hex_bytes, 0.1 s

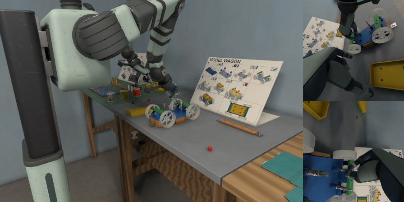R 106 290 956, 42 91 -4, 22 -6 97, 0, tips 13 32 105, 13 50 105, 6 37 60, -9 34 54. L -49 232 1075, 0 100 0, -91 0 41, 61, tips 12 11 103, 13 -89 104, 6 -37 63, -8 -34 56. Base. Camera 374, -1 28 96, 100 4 0

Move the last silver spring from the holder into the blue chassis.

80E7FF833800800800FFF80080080080080080080080080080080080080080080080080080040D800800800800800800800800800800800800800800800
